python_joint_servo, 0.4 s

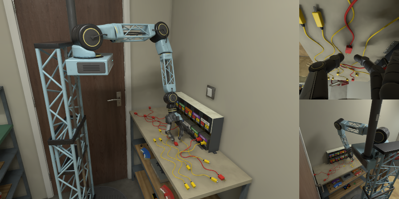R joints -33 82 -21 105 16 -2 -5, 600 15 56, 12 -35 -93, 95 32 0, 29, tips 0 -27 176, 30 124 158, 0 25 178, -30 123 158. Torso joints 953. Base. Camera 285 -1076 737, 11 94 -34, 99 -11 2
arm.servo_j([-0.575, 1.427, -0.371, 1.826, 0.275, -0.030, -0.093])
arm.gripper.move(0.029)
arm.move_thumb(0.000, -0.027, 0.176)
arm.move_index(0.030, 0.124, 0.158)
arm.move_middle(0.000, 0.025, 0.178)
arm.move_ring(-0.030, 0.123, 0.158)
torso.move(0.953)
base.move(0.000, 0.000, 0.000)

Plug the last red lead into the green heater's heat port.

arm.servo_j([-0.575, 1.482, -0.367, 1.777, 0.284, -0.032, -0.082])
arm.move_index(0.030, 0.126, 0.156)
arm.move_ring(-0.030, 0.125, 0.157)
